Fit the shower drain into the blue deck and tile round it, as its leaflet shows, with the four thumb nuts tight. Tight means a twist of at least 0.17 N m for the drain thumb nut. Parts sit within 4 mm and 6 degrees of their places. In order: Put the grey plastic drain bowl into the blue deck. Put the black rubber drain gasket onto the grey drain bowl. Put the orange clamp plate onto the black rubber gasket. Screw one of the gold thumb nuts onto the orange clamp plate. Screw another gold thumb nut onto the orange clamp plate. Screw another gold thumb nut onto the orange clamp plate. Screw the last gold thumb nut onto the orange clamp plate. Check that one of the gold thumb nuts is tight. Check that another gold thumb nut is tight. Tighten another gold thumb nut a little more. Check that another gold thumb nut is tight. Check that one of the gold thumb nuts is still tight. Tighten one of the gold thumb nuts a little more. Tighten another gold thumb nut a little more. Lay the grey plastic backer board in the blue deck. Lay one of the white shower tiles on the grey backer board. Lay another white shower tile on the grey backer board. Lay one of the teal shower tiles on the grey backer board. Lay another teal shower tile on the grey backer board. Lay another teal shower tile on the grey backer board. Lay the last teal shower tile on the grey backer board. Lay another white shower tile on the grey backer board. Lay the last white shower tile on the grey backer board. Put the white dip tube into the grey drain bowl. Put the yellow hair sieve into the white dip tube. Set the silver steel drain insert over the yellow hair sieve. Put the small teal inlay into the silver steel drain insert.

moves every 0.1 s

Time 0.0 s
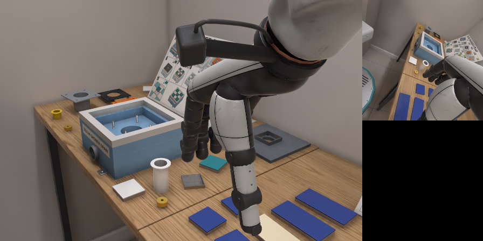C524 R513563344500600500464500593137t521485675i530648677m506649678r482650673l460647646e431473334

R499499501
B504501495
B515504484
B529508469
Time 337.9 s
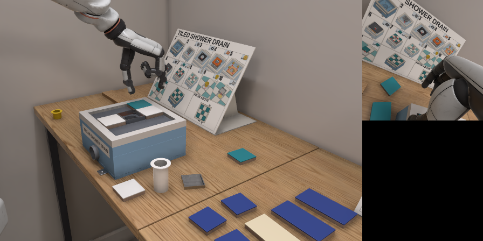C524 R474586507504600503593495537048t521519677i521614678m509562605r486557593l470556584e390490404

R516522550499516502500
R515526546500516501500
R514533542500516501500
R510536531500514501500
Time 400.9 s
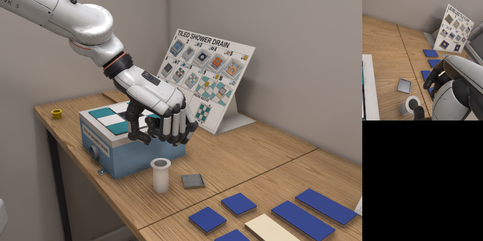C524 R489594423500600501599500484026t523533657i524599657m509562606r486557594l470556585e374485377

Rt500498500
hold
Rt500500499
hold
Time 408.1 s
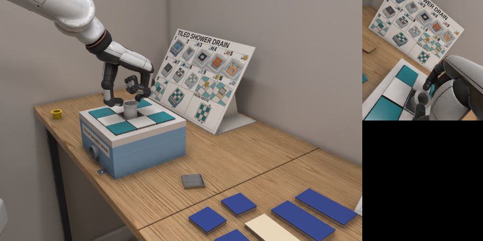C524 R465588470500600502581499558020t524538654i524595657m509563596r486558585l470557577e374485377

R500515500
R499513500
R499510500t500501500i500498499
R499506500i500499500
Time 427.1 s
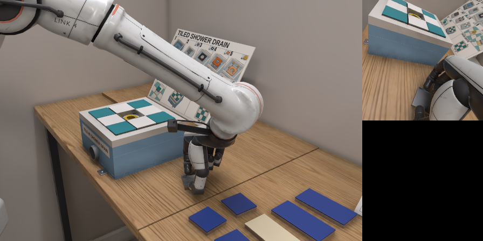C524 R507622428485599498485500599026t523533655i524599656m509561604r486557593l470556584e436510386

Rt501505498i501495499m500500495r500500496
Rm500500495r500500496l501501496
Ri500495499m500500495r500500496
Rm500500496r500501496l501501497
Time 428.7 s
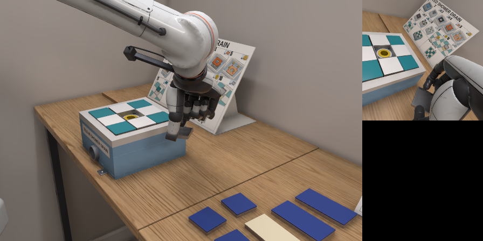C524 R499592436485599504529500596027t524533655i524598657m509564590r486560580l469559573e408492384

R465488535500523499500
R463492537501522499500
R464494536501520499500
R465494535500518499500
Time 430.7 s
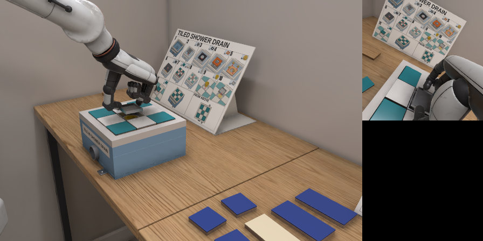C524 R465590471487598514582503557027t524533655i524598657m509564590r486560580l469559573e375485379

R499503500501500503500
R500503500501500503500
R501503499501500503500
R500503499502501502500
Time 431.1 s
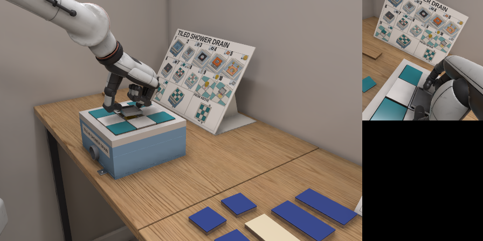C524 R465592471483597516582506557027t524533655i524598657m509564590r486560580l469559573e377485380

R499504500
R499505500500500501500
R501503500
R503500499
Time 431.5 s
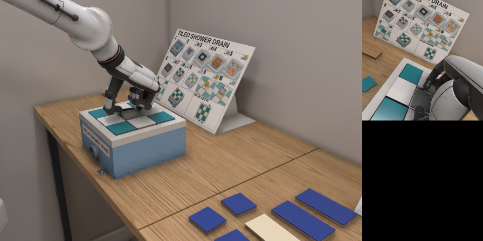C524 R465594471481597516582506557027t524533655i524598657m509564590r486560580l469559573e378485381

R502500499500500498500
R500501499499500495500
R498502500499500494500
R497502500499500494500
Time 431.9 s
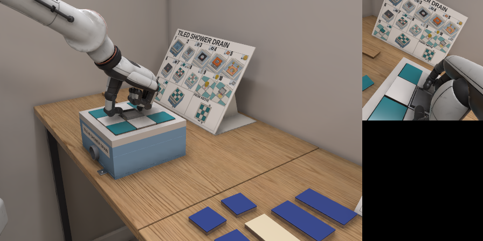C524 R465594471488598515582501557027t524533655i524598657m509564590r486560580l469559573e377485380

R497501500499500496500
R498500500
hold
hold
Rt499504499i501495498
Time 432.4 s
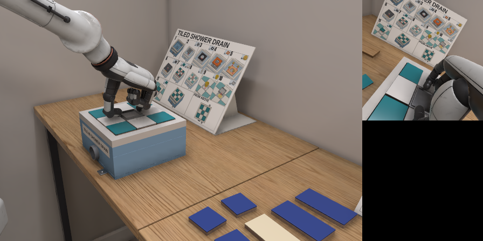C524 R465595471490598515582500557027t524533655i524598657m509564590r486560580l469559573e376485379

Rt500502500i501498499
Rt500499500i500501500
hold
Rt500498500i499502500
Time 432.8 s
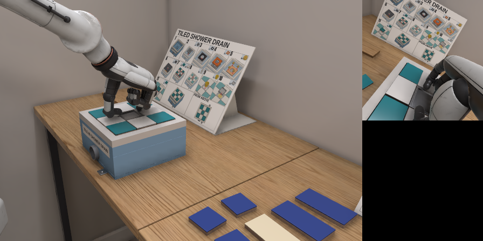C524 R465595471490598515582500557027t524533655i524598657m509564590r486560580l469559573e376485379

Ri500503500m500499505r500498503l501498503
Rt500499500i500502500m500499508r500498506l500499505
Rt500501500m500500508r500499505l500499504
Rm500500508r500499509l501498507
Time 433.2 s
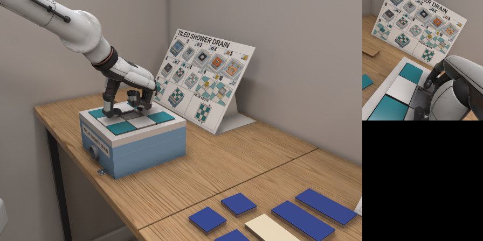C524 R465595471490598515582500557030t524531655i524601657m509563597r486558585l469557577e376485379

R499499500m500499507l501498506
R499497500m500499506r500499506l501499505
Rr500500503l500500503
hold
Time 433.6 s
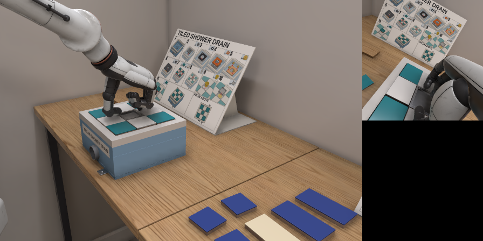C524 R465594471490598515582500557028t524532655i524601657m509562605r486557593l470556584e376485379

hold
R500492500500498500500t499499501i499501501
R499485503500495499500
R492484516500487499500
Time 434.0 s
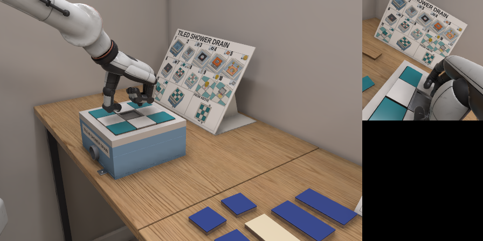C524 R464590472490599514578499562030t523531656i523602658m509562605r486557594l469555585e375485378

R483490529499479500500
R479496538499476500500
R477500543499476499500
R477503542500475499500
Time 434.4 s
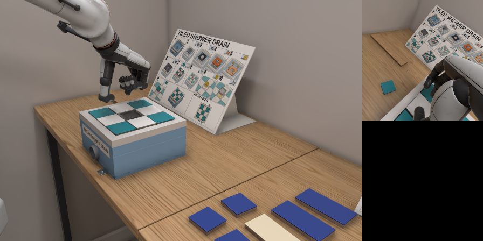C524 R454589488488599507552500585030t523531656i523602658m509562605r486557594l470555585e381486384

R478504539500473500500
R480506535501472500500
R482509532501473500500
R484514528501473500500
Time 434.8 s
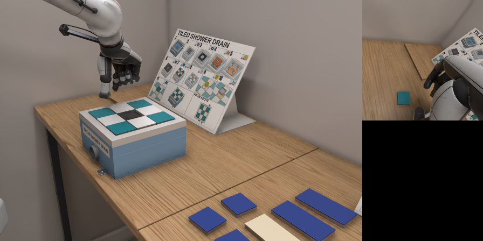C524 R446592503488599501513501599030t523531656i523602658m509562605r486557594l470555585e390488395

R486521525501473500500
R489531519501474500500
R492537513501476500500
R495532507501483500500
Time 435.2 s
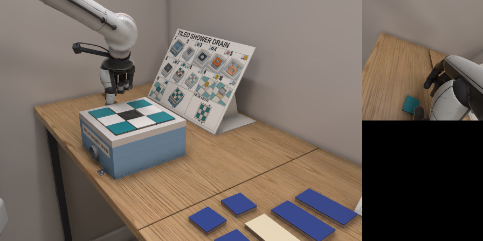C524 R442603510489599497479501598029t523532656i523602658m509562605r486557594l470555585e400495409

R498524502501491501500
R499512499
hold
R499499499
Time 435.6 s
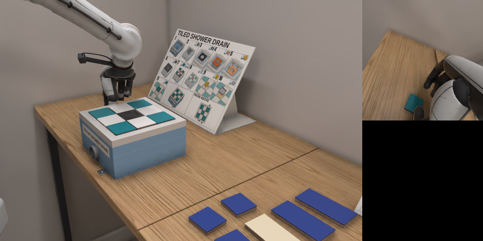C524 R441610510489599496471500596029t523532656i523602658m509562605r486557594l470555585e404498413

R499500499
hold
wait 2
R500499498
hold
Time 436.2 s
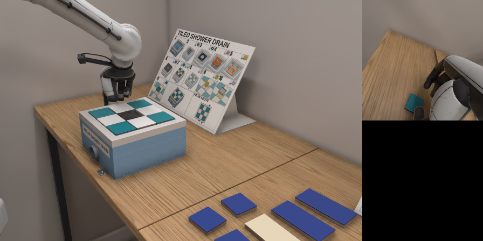C524 R441610510489599497471500596029t523532656i523602658m509562605r486557594l470555585e404498412

hold
hold
R497506500
R496514500500500499500
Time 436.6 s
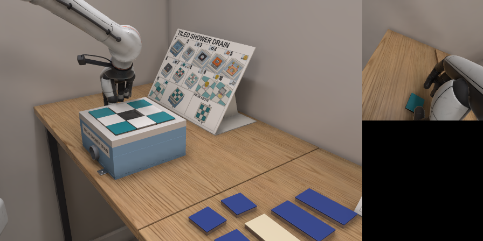C524 R441612510489599496471500596029t523531656i523602658m509562605r486557594l470555585e404498413

R495521500
R497522500
R498520500
R499516499
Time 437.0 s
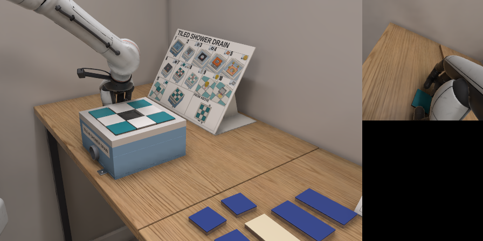C524 R440621510489599496471501596029t523531656i523602658m509562605r486557594l470555585e406500416

R499508499
R499502499501500499500
hold
hold
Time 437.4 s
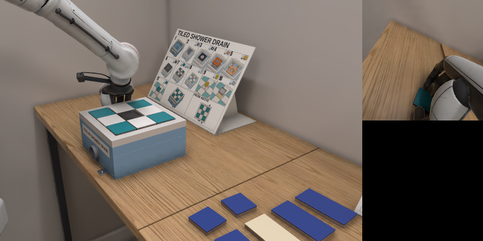C524 R440623510490599497471500596029t523531656i523602658m509562605r486557594l470555585e406500416

hold
Rt501502499i501497499
Rt501508499i501492499
Rt500501500i500499500
Rt500503498i500498498m500500497r500500497l501500498
Rt500502498i500499498m500499495r500500496l501501496
